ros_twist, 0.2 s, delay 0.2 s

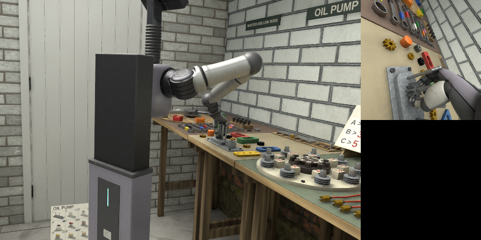R 434 -122 895, 2 -14 -99, 100 -1 2, 28, tips 12 20 104, 18 61 105, 3 60 105, -11 56 103. Base. Camera -897 -892 1203, 78 60 -16, 62 -79 6

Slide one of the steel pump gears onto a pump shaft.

twist: {linear: {x: 0.000, y: 0.000, z: 0.000}, angular: {x: 0.00, y: 0.00, z: 0.00}}
gripper: {position: 0.046}
thumb: {thumb_x: 0.000, thumb_y: -0.017, thumb_z: 0.000}
index: {index_x: 0.000, index_y: 0.008, index_z: 0.000}
middle: {middle_x: 0.000, middle_y: 0.013, middle_z: 0.000}
ring: {ring_x: 0.000, ring_y: 0.024, ring_z: 0.000}
cmd_vel: {linear: {x: 0.000, y: 0.000}, angular: {z: 0.00}}
